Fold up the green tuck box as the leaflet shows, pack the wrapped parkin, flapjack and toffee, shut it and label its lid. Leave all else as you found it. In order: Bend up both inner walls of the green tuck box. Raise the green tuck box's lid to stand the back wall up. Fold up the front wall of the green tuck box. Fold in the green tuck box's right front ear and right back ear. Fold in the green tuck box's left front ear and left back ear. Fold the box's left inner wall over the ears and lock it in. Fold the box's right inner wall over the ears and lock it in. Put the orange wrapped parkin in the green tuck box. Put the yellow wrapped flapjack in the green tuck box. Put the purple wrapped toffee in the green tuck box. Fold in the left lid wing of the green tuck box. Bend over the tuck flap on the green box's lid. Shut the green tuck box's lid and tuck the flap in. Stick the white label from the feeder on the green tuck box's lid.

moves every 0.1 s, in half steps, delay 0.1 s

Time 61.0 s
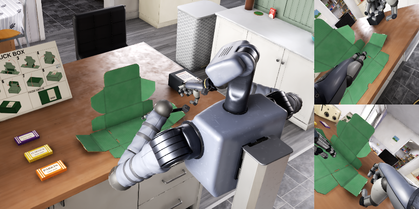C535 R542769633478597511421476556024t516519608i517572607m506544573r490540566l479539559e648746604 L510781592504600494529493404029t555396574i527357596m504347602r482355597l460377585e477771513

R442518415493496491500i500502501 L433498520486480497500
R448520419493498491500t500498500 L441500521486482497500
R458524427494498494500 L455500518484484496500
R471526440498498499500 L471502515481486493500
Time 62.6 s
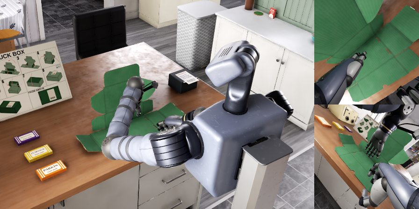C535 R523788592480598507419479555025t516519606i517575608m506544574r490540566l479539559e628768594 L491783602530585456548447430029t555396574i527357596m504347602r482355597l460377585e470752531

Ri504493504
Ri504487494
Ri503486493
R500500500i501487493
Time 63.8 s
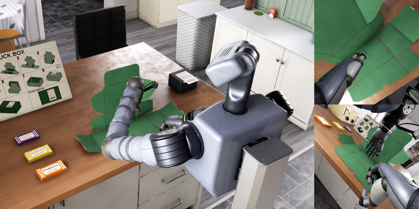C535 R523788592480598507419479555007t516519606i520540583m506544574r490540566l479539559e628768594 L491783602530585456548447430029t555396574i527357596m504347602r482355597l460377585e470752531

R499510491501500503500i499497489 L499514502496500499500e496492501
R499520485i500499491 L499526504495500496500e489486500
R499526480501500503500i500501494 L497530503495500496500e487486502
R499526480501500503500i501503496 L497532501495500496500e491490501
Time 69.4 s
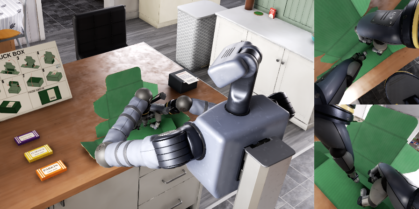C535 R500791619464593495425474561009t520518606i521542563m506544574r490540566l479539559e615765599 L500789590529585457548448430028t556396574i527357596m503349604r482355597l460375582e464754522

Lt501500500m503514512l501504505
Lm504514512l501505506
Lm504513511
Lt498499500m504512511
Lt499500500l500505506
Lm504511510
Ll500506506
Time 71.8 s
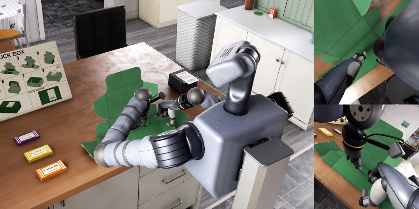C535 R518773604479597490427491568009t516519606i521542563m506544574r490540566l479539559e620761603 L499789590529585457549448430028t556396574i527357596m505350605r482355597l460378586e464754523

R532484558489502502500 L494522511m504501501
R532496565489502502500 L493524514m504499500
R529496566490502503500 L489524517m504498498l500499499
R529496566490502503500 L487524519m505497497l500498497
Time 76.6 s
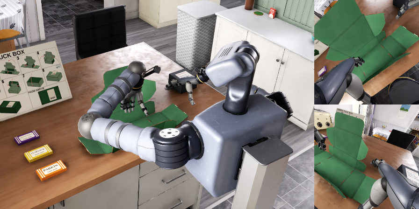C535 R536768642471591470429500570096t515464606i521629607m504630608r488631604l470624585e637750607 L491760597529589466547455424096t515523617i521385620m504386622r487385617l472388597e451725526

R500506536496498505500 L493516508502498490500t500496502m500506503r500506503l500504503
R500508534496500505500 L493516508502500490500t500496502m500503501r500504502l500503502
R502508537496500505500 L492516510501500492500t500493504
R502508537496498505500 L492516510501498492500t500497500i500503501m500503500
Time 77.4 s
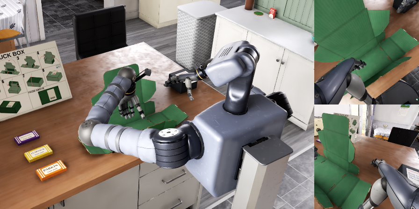C535 R535774656464585461427500569096t515464606i521629607m504630608r488631604l470624585e630751608 L488769601541585467542451424096t515512623i521395624m504394625r487393622l472395602e451732523

R480542501490500511500 L500560500t500501500i500499500m499500500
R479544499488500510500 L501564498t500510498i500494498
R483538500490500511500 L501558498
R489526500494500506500 L500548500m500498500
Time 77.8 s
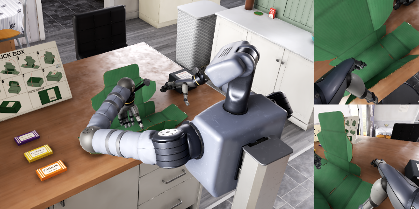C535 R531782656457578454427500568096t515464606i521629607m504630608r488631604l470624585e625756606 L488782601541585467542451424096t515511623i521396625m504394625r487393622l472396602e452738521

R494512500497500503500 L502538501
R498502499 L500532500
L501530498
L501528498
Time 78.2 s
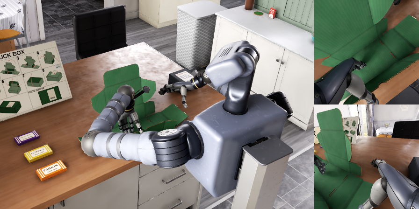C535 R530784656456577453427500568096t515464606i521629607m504630608r488631604l470624585e624757606 L488790601541585467542451424096t515512623i521396625m504394625r487393622l472396602e454741521

L501526498e501502498
Le501502498
L501524496m500496500r500496499
hold
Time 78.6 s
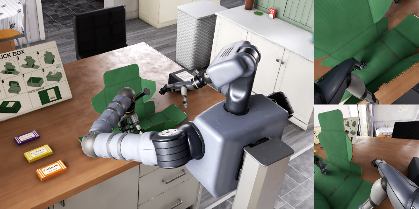C535 R530783655456577453427500568096t515464606i521629607m504630608r488631604l470624585e624756605 L488790601539587470543454423096t515513623i521396625m504397625r488397622l472396602e453740520

Lm500494499r499494499
Lm500493500r499493499
Lt500498501m500492500r499492499
R495504507 Lt500497501r499492498
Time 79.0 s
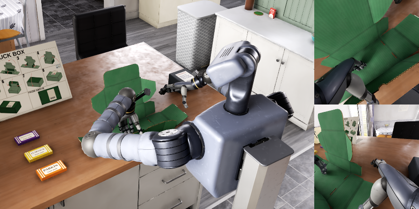C535 R530783655456577453427500568096t515464606i521629607m504630608r488631604l470624585e624757605 L488790601538587470544454423096t515514622i521396625m504397626r488397622l472396602e453740520

R495504509 L501522496m500491499r499491498
hold
Lm500491499r499491497
Lt500498501m500490499r499490497
hold
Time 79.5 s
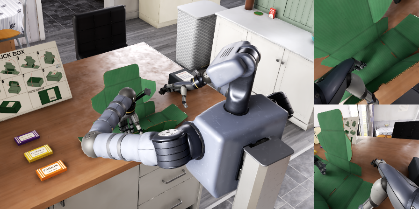C535 R530783656456577453427500568096t515464606i521629607m504630608r488631604l470624585e623756606 L488790601538587470544454423096t515512623i521396625m504396625r488395622l472396602e453740520

Lt503485502
hold
hold
hold
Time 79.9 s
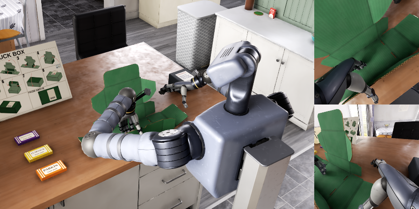C535 R530783656456577453427500568096t515464606i521629607m504630608r488631604l470624585e623756606 L488790601539587470544454423091t517501624i521396625m504395626r488394622l472396602e453740520

hold
hold
Lt500498499
hold
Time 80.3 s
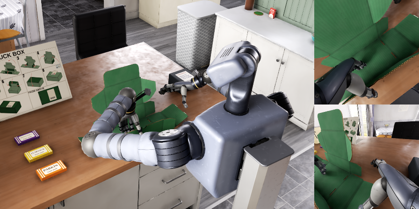C535 R530783656456577453427500568096t515464606i521629607m504630608r488631604l470624585e623756606 L488790601538587470544454423086t518496626i521396625m504395626r488394622l472396602e453740520

hold
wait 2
Lt501491499
Lt502486500
Lt503478498
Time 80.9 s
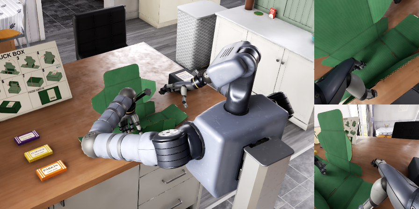C535 R530783656456577453427500568096t515464606i521629607m504630608r488631604l470624585e623756606 L488790601538587470544454423079t519490625i521396625m504395626r488394622l472396602e453740520

Lt503475496
Lt503478496
Lt501490498
Lt499505502
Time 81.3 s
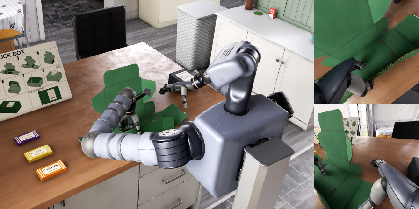C535 R530783656456577453427500568096t515464606i521629607m504630608r488631604l470624585e623756606 L488790601538587470544454423056t522467622i521396625m504395626r488394622l472396602e453740520

Lt498514502
hold
Lt498512501
Lt499505501
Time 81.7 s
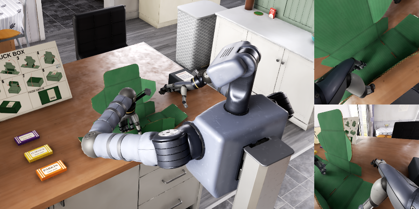C535 R530783656456577453427500568096t515464606i521629607m504630608r488631604l470624585e623756606 L488790601538587470544454423071t520481624i521396625m504395626r488394622l472396602e453740520

Lt499502500
Lt500499500
R494508504 Lt500497500
R480528497497498503500 Lt500497500
R464548487494494504500 Lt500496500
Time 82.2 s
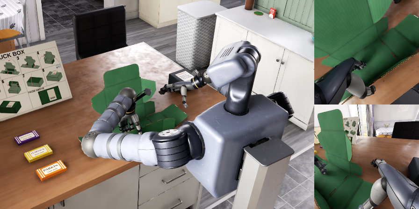C535 R530784656456577453427500568096t515464606i521629607m504630608r488631604l470624585e622757605 L488790601538587470544454423072t519483625i521396625m504395626r488394622l472396602e453740520

R458550480495492502500 Lt500496500
R462540482497494501500
R464534481500496500500 Lt499499500
R468532482500496500500
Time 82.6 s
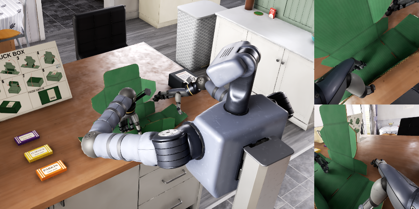C535 R522793650457574449424500565096t515464606i521629607m504630608r487631604l470624585e616761603 L488790601538587470544454423069t519480625i521396625m504395626r488394622l472396602e453740520

R479522488
hold
hold
hold
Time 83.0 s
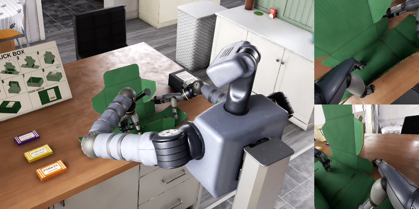C535 R519796648457574448423500563096t515464606i521629607m504630608r488631604l470624585e614762602 L488790601538587470544454423070t519480625i521396625m504395626r488394622l472396602e453740520

Lt499504500
Lt499505499
R497506508 Lt499506499
Lt500501500
Lt500498500
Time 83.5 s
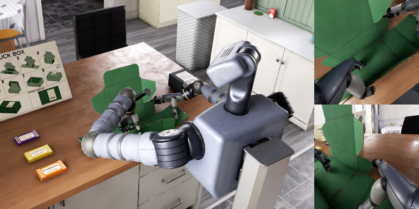C535 R519796648457574448423500564096t515464606i521629607m504630608r488631604l470624585e614762602 L488790601538587470544454423075t518485624i521396625m504395626r488394622l472396602e453740520

hold
Lt501494500
Lt501492501
R497504503 Lt501492501
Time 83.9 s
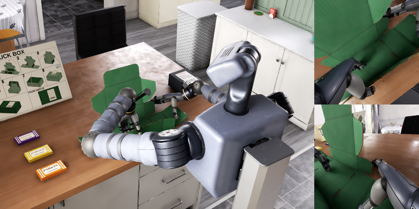C535 R519796648457574448423500564096t515464606i521629607m504630608r488631604l470624585e614762602 L488790601538587470544454423072t518482624i521396625m504395626r488394622l472396602e453740520

R505504491 Lt501494501
R516504474 Lt501498500
R521504465e550510486 Lt500505500
R522504463
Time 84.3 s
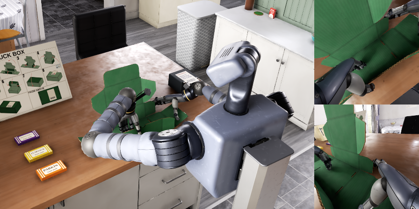C535 R521796644457574449423499564096t515464606i521630606m504630608r488631604l470624585e620763600 L488790601538587470544454423066t519477625i521396625m504395626r488394622l472396602e453741520

R523506461i500500501 Lt499506499
R520504463
R513504477 Lt500501499
Lt500499500
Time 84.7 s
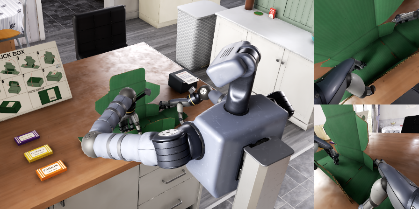C535 R526796635457574449423500564096t515464606i521631606m504630608r488631604l470624585e629765597 L488790601538587470544454423073t519483624i521396625m504395626r488394622l472396602e453741520

R497504503
Lt500498500
Ri501498502 Lt500497500
Ri501497502 Lt501496500
R492504497500510500500 Lt501496501
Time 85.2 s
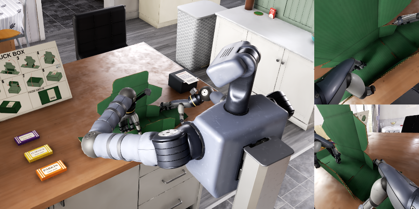C535 R527796635457574449423500564096t515464606i521631606m504630608r488631604l470624585e629765597 L488790601538587470544454423071t519482624i521396625m504395626r487394622l472396602e453741520

R485504488501524498500
R482504481499530497500i501498501 Lt500499500
R481504482498532499500
R485504488499522502500i501498501
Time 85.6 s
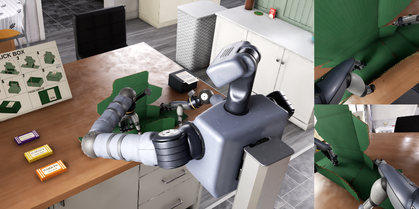C535 R524796632449575457435500576096t515464606i521630607m504630608r488631604l470624585e633768593 L488790601538587470544454423069t519480625i521396625m504396626r487394622l472396602e453741520

Lt499504499
Lt499506499
hold
Lt500501500
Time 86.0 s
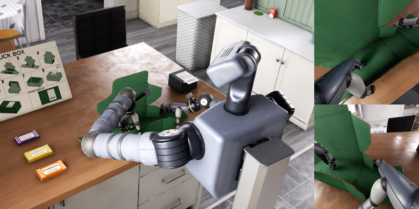C535 R523796631446574460441500581096t515464606i521629607m504630608r488631604l470624585e633769591 L488790601538587470544454423073t518484624i521396625m504396626r487394622l472396602e453741520

Lt500498501
Lt500497501
R493502508501500498500 Lt501494501
R486500514501502498500 Lt501493500
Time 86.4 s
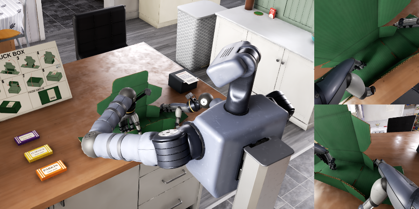C535 R523796631446574460441500580096t515464606i521629607m504630608r488631604l470624585e633769591 L488790601538587470544454423073t518484625i521396625m504396626r487394622l472396602e453741520

R482500519500504500500 Lt501492499
R482498521500504500500
R482496521500504500500i501500501 Lt501499499
R479494516t501500500 Lt500505499
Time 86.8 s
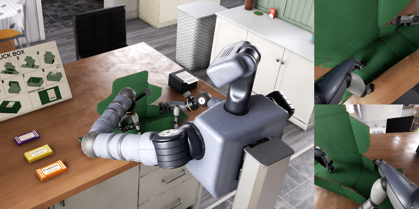C535 R520795634445574462443499582096t514464606i522628608m504630608r488631604l470624585e629769593 L488790601538587470544454423066t519477624i521396625m504396626r487394622l472396602e453741520

R477492515i500501500
R477490515i499501499 Lt499504501
R483494511
Rt501500500
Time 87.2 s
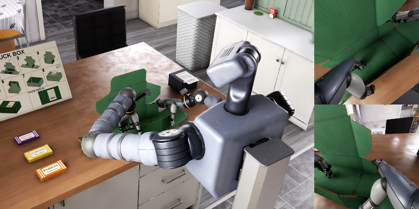C535 R516792636444574462443499582096t515464606i521629608m504630608r488631604l470624585e625768594 L488790601538587470544454423071t519482624i521396625m504396626r488394622l472396602e453741520

R496504505
hold
Rt500501501i501499501m500499502r499499502l498501499
Rt486506505i501494506m500495507r498495507l497492509
Rt486506506i501492507m500489508r499487509l499490510
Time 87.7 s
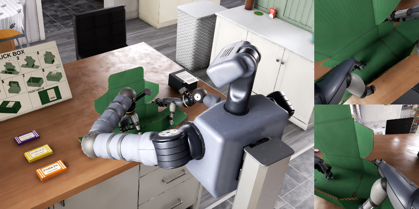C535 R516792636444574463443499582096t512464607i522628609m504629611r487630607l468623586e625768594 L488790601538587470544454423071t519482625i521396625m504396626r488394622l472396602e453741520

Rt487507506i501489508m500487507r500483509l500491509
Rt492512506i502485508m500485506r501482508l501492507
R496506505t497518508i502482508m500486506r501482506
Rt501524507i501482506m500487505r501484505l501494505
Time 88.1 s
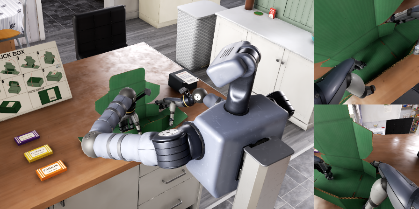C535 R516792636444574463443499582096t498478616i524612619m504612620r487608618l468612597e625768594 L488790601538587470544454423071t519482625i521396625m504396626r488394622l472396602e453741520

Rt501524506i499482504m500487504r501485504l502491506
Rt499523503i497483504m500486504l502490506
Rt495519499m500488502r500493501l502490506
Rt495511498m501486502r500492501l502491504
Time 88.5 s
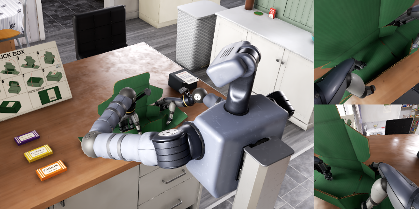C535 R515792637444574463444499583083t497502621i522602622m503598625r488594622l470600604e625768595 L488790601538587470544454423071t519482625i521396625m504396626r488395622l472396602e453740520

Rm501484501r500491500
Rt500502498m501484500r500496500l501496502
hold
hold
